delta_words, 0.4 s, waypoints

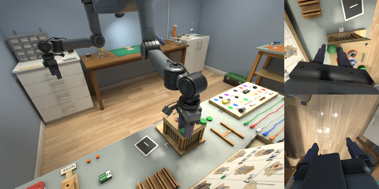R -650 392 913, 0 100 0, -76 0 65, 94. L 148 427 380, 0 100 0, -19 0 98, 39. Base. Camera 565, -3 54 84, 100 5 0

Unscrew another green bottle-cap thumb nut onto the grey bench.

R right 0 L right 0 cw 55 B500500500
